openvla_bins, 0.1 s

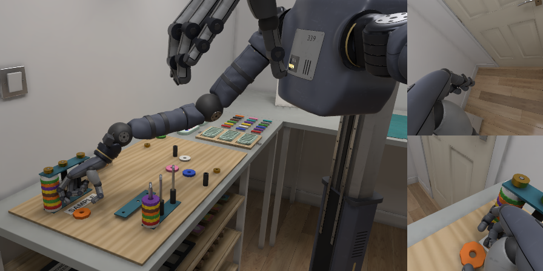R -342 190 961, 3 99 -13, -99 1 -13, 36, tips 15 12 112, 15 82 113, 6 44 74, -10 41 66, -21 40 59. L 30 -73 377, -4 94 35, 95 -7 29, 96, tips 15 12 123, 21 -106 124, 4 -106 125, -13 -107 122, -28 -104 102. Camera 1423, 4 -94 -35

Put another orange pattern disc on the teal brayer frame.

128 131 129 128 128 128 96 128 128 128 128 128 128 128 128 128 128 128 128 128 128 128 128 128 128 128 128 128 255 128 128 128 128 128 128 128 128 128 128 128 128 128 128 128
